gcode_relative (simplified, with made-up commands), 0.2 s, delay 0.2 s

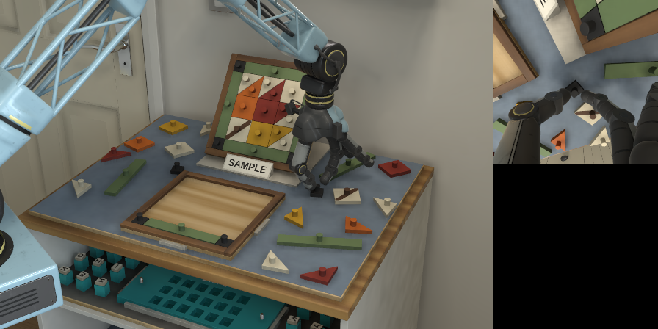R 821 30 53, 1 0 -100, 100 2 1, 17, tips 0 -21 176, 30 122 159, 0 19 178, -30 123 158. Base. Camera -130 -1101 864, 49 73 -47, 82 -57 -2

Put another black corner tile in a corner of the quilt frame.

G91 G1 X0.3 Y0.3 Z-1.1 A0.0 B0.0 C0.0 S0.0
M100 (thumb) 0.0 0.3 -1.3
M100 (index) 0.0 -1.5 0.9
M100 (middle) 0.0 -1.6 -1.4
M100 (ring) 0.0 -2.0 1.9
